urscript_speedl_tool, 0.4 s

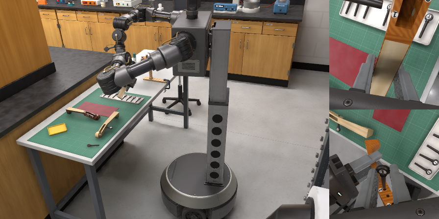R -307 713 1713, -2 90 -43, -20 42 88, 19. L -284 806 1647, -28 83 49, 89 42 -20, 27. Base. Camera 1759, -2 51 86, 100 4 0

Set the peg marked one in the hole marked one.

speedl(in_tool([-0.017, -0.004, 0.010, 0.00, 0.00, 0.00]), a=5) # right
rq_move(220) # right
speedl(in_tool([0.000, 0.000, 0.000, 0.00, 0.00, 0.00]), a=5) # left
rq_move(255) # left
set_base([0.000, 0.000, 0.000])
